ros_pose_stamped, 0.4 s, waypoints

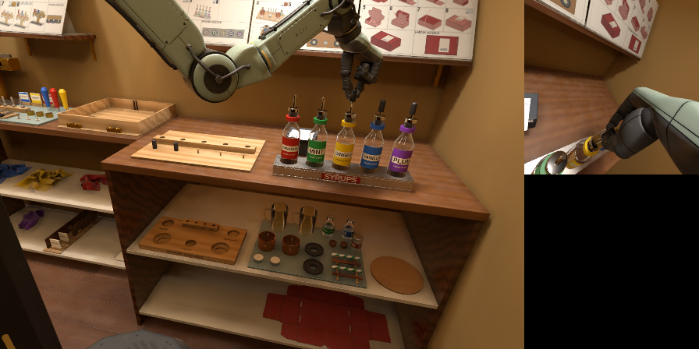R 746 -214 278, 5 -2 -100, 95 -31 5, 2, tips 20 40 148, 22 69 150, 8 54 76, -13 52 67. Base. Camera -76 -617 439, 66 60 -45, 69 -72 4
pose: {position: {x: 0.7456, y: -0.2140, z: 0.2783}, orientation: {x: 0.810, y: 0.586, z: 0.016, w: 0.022}}
gripper: {position: 0.0025}
thumb: {thumb_x: 0.0202, thumb_y: 0.0400, thumb_z: 0.1483}
index: {index_x: 0.0221, index_y: 0.0694, index_z: 0.1505}
middle: {middle_x: 0.0080, middle_y: 0.0538, middle_z: 0.0761}
ring: {ring_x: -0.0134, ring_y: 0.0522, ring_z: 0.0673}
base: {forward: 0.0000, left: 0.0000, turn_left: 0.000}

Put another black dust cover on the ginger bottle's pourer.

pose: {position: {x: 0.7460, y: -0.2142, z: 0.2677}, orientation: {x: 0.810, y: 0.586, z: 0.016, w: 0.023}}
gripper: {position: 0.0000}
thumb: {thumb_x: 0.0211, thumb_y: 0.0500, thumb_z: 0.1454}
index: {index_x: 0.0235, index_y: 0.0593, index_z: 0.1473}
middle: {middle_x: 0.0080, middle_y: 0.0538, middle_z: 0.0760}
base: {forward: 0.0004, left: 0.0000, turn_left: 0.000}
